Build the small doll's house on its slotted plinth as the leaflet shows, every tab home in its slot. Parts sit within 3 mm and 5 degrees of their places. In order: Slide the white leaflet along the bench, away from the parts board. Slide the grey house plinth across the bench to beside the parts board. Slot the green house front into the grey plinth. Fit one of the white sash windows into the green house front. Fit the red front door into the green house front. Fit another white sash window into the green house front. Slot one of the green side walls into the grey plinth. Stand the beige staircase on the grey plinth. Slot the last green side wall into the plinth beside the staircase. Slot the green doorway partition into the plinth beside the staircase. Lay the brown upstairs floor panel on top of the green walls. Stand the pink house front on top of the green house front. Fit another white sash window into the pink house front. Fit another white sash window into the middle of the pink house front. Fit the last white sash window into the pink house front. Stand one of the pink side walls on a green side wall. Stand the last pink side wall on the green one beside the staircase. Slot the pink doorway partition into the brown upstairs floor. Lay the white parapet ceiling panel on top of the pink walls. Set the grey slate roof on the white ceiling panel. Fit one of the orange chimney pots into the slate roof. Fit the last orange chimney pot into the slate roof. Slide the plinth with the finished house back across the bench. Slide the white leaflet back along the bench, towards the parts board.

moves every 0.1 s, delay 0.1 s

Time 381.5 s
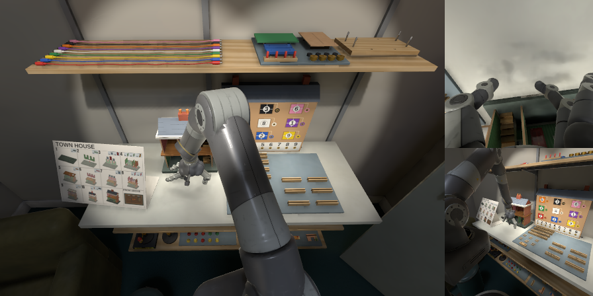C544 R468711412497599515402494520072t500447676i530624658m500542678r470625657e503566349

R497499477489514505500t500512500m500488500
R497500477489514505500t500512500m500495500
R495501478489514506500t500512500m500495500
R494500479489514506500t500512500m500497500
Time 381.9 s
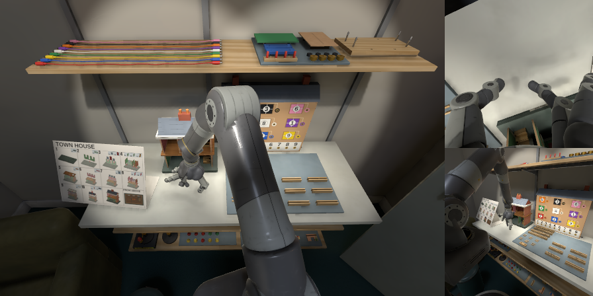C544 R466710400491600499411492545044t500462676i530624658m500529678r470625657e510565350

R493500480489514507500t500507498i500499500m500486496r500497502
R491500481489514507500t500503500i500501499m500498500r500500499
R490499482489514507500t500505499i500501499m500494499r500499500
R489499483489514507500t500512497i500499500m500487496r500496504
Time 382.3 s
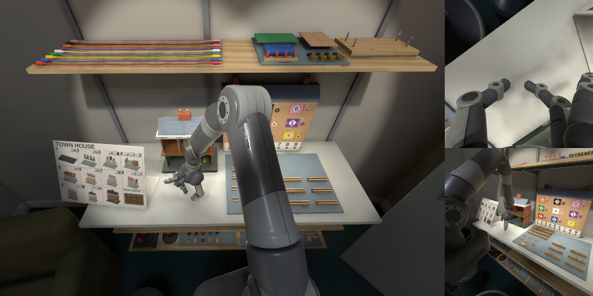C544 R463710392480597487422492562027t500470675i530621660m500520676r470622658e515566352

R489498485490513507500t500502500i500504496m500504501r500501500
R488498487490513508500r500502499
R487496488490514508500i500506494
R486496489490514508500t500497501i500503497
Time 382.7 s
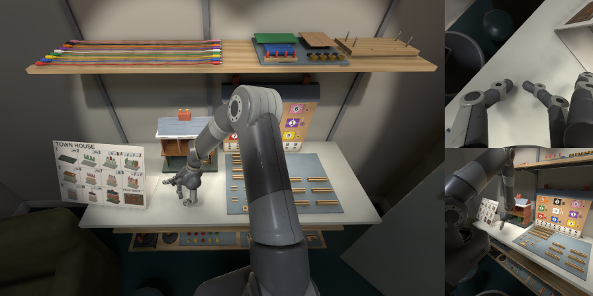C544 R457709385466592478438496578022t500475675i530620661m500521677r470624658e522569355

R486495491490513508500i500503497
R486495493490513508500i500503497
R486494495490514509500i500503497
R485494497490514509500
